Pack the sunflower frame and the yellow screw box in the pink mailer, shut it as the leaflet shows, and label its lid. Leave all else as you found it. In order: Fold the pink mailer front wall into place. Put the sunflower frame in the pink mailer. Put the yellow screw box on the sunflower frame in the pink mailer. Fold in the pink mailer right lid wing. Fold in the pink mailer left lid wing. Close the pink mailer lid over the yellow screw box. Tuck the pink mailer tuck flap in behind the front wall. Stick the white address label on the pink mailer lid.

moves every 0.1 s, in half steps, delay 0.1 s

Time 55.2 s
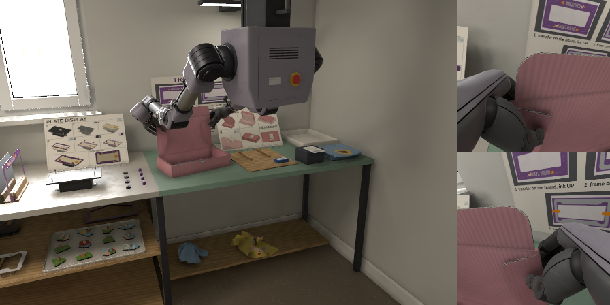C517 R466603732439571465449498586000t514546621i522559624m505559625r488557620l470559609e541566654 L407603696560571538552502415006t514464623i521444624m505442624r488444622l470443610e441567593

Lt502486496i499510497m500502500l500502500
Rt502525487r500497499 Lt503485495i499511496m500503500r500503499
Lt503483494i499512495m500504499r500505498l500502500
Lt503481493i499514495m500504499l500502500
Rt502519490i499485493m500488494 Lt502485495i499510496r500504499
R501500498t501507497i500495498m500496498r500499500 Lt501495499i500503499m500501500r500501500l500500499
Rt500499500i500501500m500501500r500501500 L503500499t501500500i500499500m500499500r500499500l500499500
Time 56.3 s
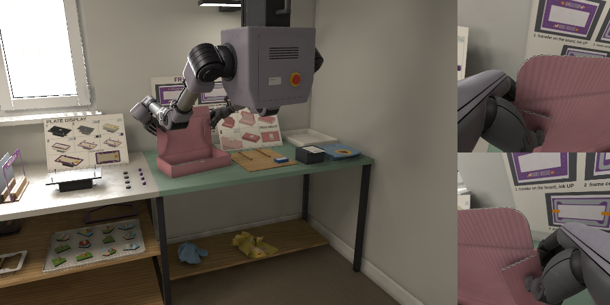C517 R467603732439571465448498586005t514542622i522563624m505562626r488558620l469560609e542567653 L407603695560571538552503414010t513467623i521442625m505442624r488443623l470444609e441568593

R509502499i500501499m500501498 L497500490t501502500i500497500m500496500r500496499l499496500
R511502500 L495500490t501499499i500499499m500498499r500498499l500499500
R515500501t500492501i500505500m500503499r500505501l499506500 L494502487t501502500i501495499m500496500r499495499l499496500
R518500502t501484503i501510501m500507500r499509501l498509500 L490500486t502507500i501490499m500493500r499490499l498492500
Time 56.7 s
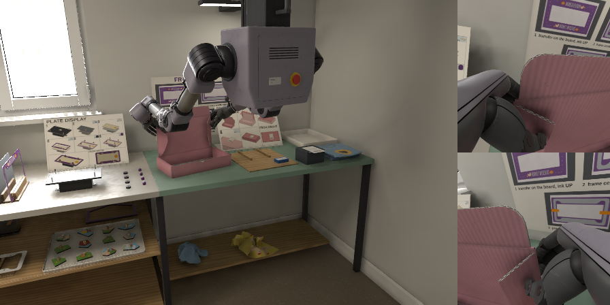C517 R469603731439571465448498586012t514539621i522566624m505566624r488561620l469563609e543569653 L407603693560571538552502414017t513470623i522438625m505438624r488439622l469441609e442569591

R521500506t501480503i501513501m500508500r499509501 L485500484t502510501i501487500m500491501r499492499
R523500508501500498500t501487502i501507501r499507501 L481500482497500501500t502510501i501492501r499492500l498491500
R528498512505500493500t500496501i500501501m500501501 L477498481495500507500t501507500i500498501l499494500
R532498516509500488500i500497500 L471498479493500512500i500502501r500498501
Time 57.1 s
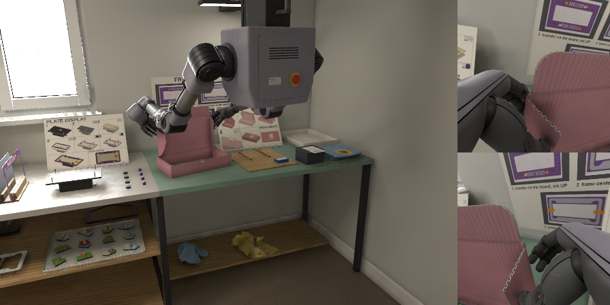C517 R474603733440572465448498586040t515520624i523577625m505573624r487571621l467572609e546570653 L403603690559572537552502414038t516481624i523426625m505430625r487430621l467431609e440570589

R536498519511500483500t500502500i500496500m500498501 L468498478489500517500t500499500i500502500
R532498518511500483500i500497500 L470498478487500519500t499496500l500499500
R524496515509500486500i500497500m500499500 L476498485491500514500t499495500
R517498511506500489500 L484498490494500511500
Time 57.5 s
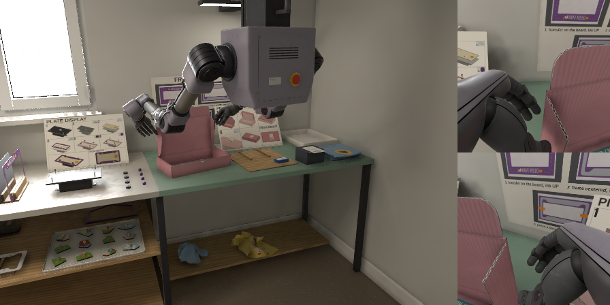C517 R481603737448581471448498586035t515522624i523573625m505572626r487571622l467572609e548570654 L396602685549581532552502414037t515481624i523429625m505429625r487428622l467428609e438570588

R507500505505500493500 L491500495t500498500
R502500501
hold
R500500500
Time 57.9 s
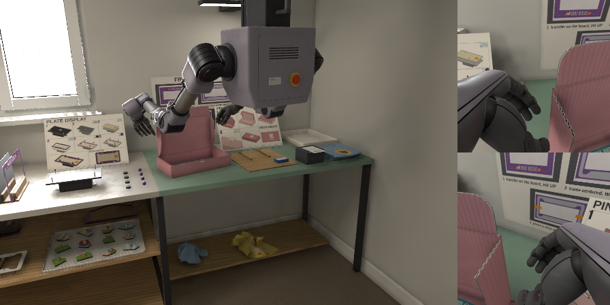C517 R483603738452583473448497586034t515522624i523572625m505571626r487571622l467572609e548570654 L394603684546583530552502414034t515478624i523429625m505429625r487428622l467428609e438570588

Rt500498500i500502500m500502500r500502500l500502500 Lt500502500i500498500m500497500r500498500l499498500
R503498503499500496500t500494500i500505500m500506500r499506500l499506500 L493498495497498503500t500506500i501494500m500494500r499494500l499494500
R508494507499500491500t500498500i500502500m500502500r500502500l500502500 L485498488492498505500t500509500i501491500m500491500r499491500l498492500
R517482517495504492500t500496500i500503500m500504500r500504500l499504500 L481498487490498509500t500511500i501489500m500489500r499489500l498492500
R531472526489510494500t500494500i500505500m500505500r500505500l499505500 L479498486490500509500t500512500i501489500m500489500r499489500l498489500
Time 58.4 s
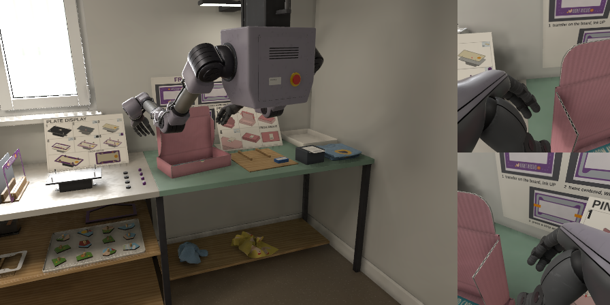C517 R484602738455585473448500586041t515519624i523575625m505575626r487576622l466576609e547568655 L393603683544585528552501415044t515483624i523423625m505424625r487423622l466423609e438570588

R549460535481518500500t500491500i501509500m500509500r499509500l498509500 L483498488490500509500t500512500i501489500m500488500r499489500l498489499
R559452538475522504500t500489500i501511500m500511500r499511500l498510500 L484498490491498507500t500512500i501489500m500489500r499489500l498490498
R559452536474522508500t500489500i501511500m500511500r499511500l498508500 L491500495t500512500i501489500m500489500r499489500l498492497
R552456532477520511500t500488500i501511500m500511500r499511500l499507499 Lt500509500i501491500m500491500r499491500l499493497
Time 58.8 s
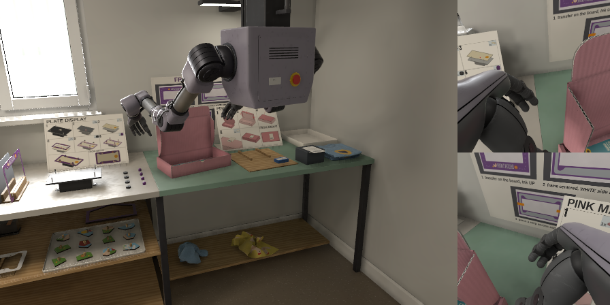C517 R493594745452581467459511590057t515511624i524583625m505583626r486583622l464584609e551563661 L389602680538589523553499415072t515497624i524409625m505409625r485409622l463409609e437569588

R539468521481516510500t500488500i501511500m500511500r499511500l499507498
R525480513487510506500t500488500i501509501m500511500r499511500l498509496
R511490506t500489499i501510499m500511499r499510500l498508496
Ri501507499l498507497
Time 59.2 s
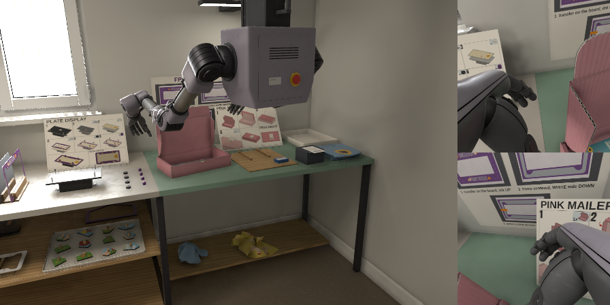C517 R502586750442573463469522592086t515496625i525597626m505597626r485597622l462594607e557558666 L388602679538590522553498415090t515506624i525400625m505401625r485401622l462404606e437568589

hold
Rm500501500
hold
hold
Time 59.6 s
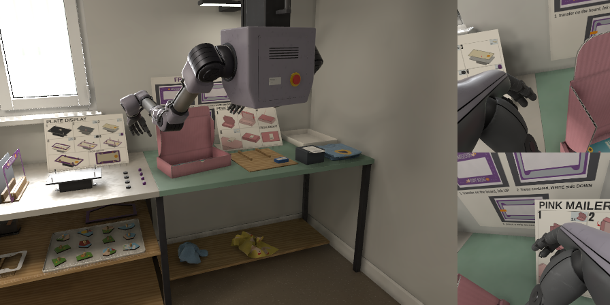C517 R502586750442572463469522592096t515489623i526604625m505604625r484604622l461599605e557558666 L388602679538590522553498415090t515506624i525400625m505401625r485401622l462404606e437568589

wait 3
B500499502
B499493508
B499485517
R502500501 B499476526
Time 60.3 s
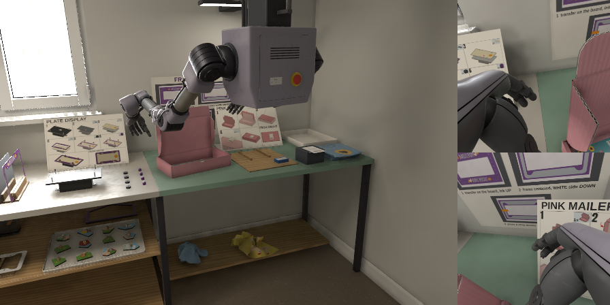C517 R500586750443572462467522592096t515489623i526604625m505604625r484604622l461599605e557558667 L387602678538590523555498416090t515506624i525400625m505401625r485401622l462404606e437568588

B499468534
B498461542
B498456549
B499449557
